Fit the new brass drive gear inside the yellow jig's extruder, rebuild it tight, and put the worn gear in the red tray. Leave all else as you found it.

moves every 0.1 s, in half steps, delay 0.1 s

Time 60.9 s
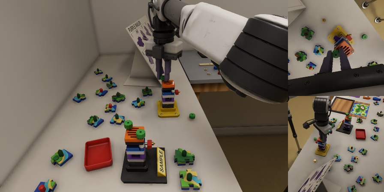C531 R513568390500600499589499454018e538520304

R500496500503380501500e501498497
R500496500502380499500e499502498
R500496500502380499500
R500496500502380499500e499502498
R500496500502380499500
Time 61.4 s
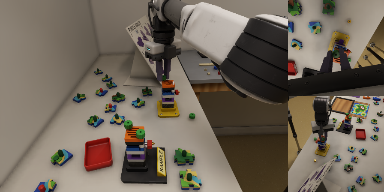C531 R513568390500600500580500560018e538520304

R500496500502380499500e497504499
R500494500502380499500e497504499
R500494500502382499500e499502498
R500494500502380499500e500502500
R500494500502380499500e502496499
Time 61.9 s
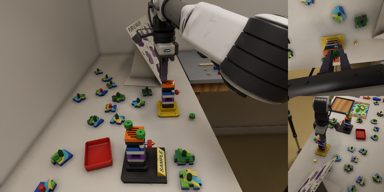C531 R513568390500600499481501598018e538520304

R500494500502380499500e499502498
R500494500502380499500
R500494500503388501500e508480499
R500494500503430501500
hold
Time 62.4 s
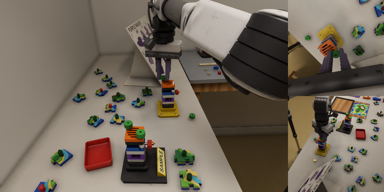C531 R513568390500600499404500527018e539519304

R500494500500496500500
hold
hold
R500500500
hold
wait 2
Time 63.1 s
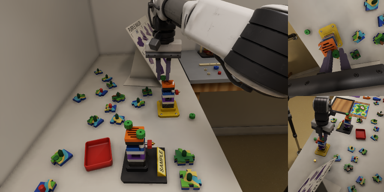C531 R513568390500600500401500516018e539518304

R500496500500504500510
R500494500500518500508
R500494500501558502500
R502498499501596502500
R500502500498614501500
R500502500498620501500
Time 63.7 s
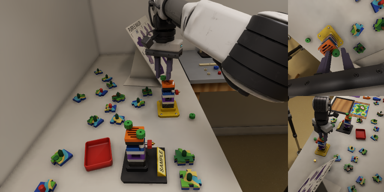C531 R514567390500600500416500554026e538521304

R500500500498620501500
R500500500500620500500e489532504
R500500500500620500500
R500502500498620501500
R500502500499620503500e500500500
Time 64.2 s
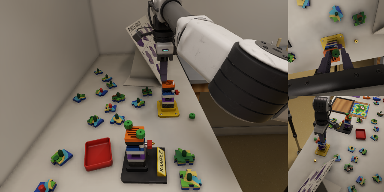C531 R513567390500600500512500599026e535528305

R500500500500618500500
R499498498500618500500
R500502500500620500500e501496497
R500502500499620503500
R500500500499620503500
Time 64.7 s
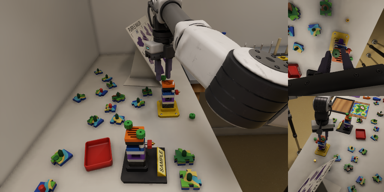C531 R513568390500600500595500532026e534530305

R500500500498620501500e500500500
R500500500498620501500e504488499
R500500500500620500500
R500500500500620500500e502494499
R500502500498620501500
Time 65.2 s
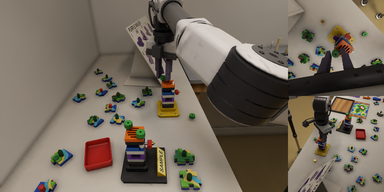C531 R514568390500600500570500429026e534530305

R500500500498620501500
R500500500498620501500e500498500
R500500500498618501500e504488499
R502500499500618500500
R500502500500612500500
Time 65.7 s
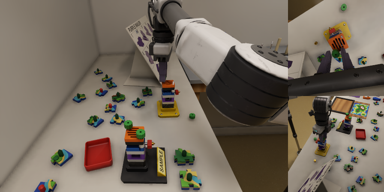C531 R514568390500600500467499406026e535529305

R498500501500570500500
R500500500500526500500
hold
hold
R500500500500494500474
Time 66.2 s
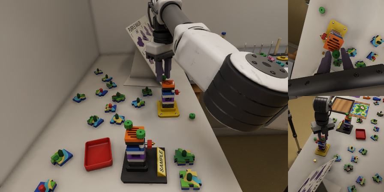C531 R514568390500600500423500437026e534532305

R500500500500482500500
R500500500500442500500
R500498500500402500500
R500498500500384500500
R500498500500382500500
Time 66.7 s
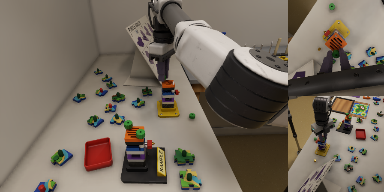C531 R514568390500600500455500411018e534530305

R500498500502380499500
R500498500502380499500
R500498500502380499500
R500498500502380499500
R500498500502380499500e506484498
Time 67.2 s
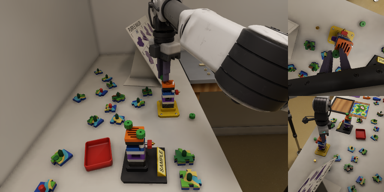C531 R514568390500600500560500420018e537523304

R500498500502380499500e503492497
R500496500502382499500e501498497
R499496498502382499500e499502498
R499496498502380499500e502496499
R502496499502380499500e499502498
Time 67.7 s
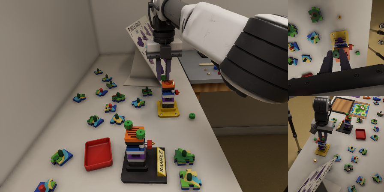C531 R513568390500600500598500519018e538520304

R502496499502380499500
R502496499502380499500e499502498
R502496499502380499500e500502500
R502496499502380499500e498504501
R502496499502380499500e499502498
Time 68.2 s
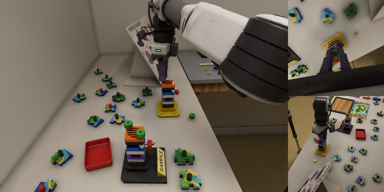C531 R513568390500600500525500597018e538520304

R502496499502380499500e502496499
R502496499502380499500e499502498
R503496501502380499500
R500500500502380499500
R500498500502390499500e502496499
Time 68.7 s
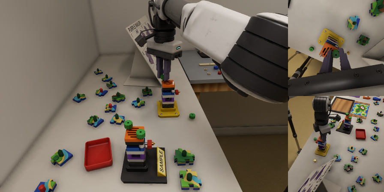C531 R513567390500600500423500564018e538519304

R503498501501430497500e492518501
R500502500
R500500500500496500500
hold
R500500500
